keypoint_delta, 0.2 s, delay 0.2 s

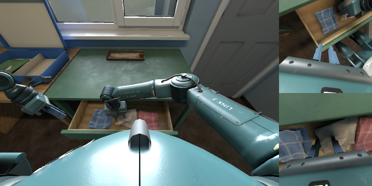R -116 542 273, 9 100 0, 99 -8 9, 38. L -347 398 212, 39 92 -4, 71 -33 -61, 22. Base. Head 0 50. Camera 1207, 0 76 65, 100 0 0

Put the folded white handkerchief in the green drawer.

R500511500 L500500500
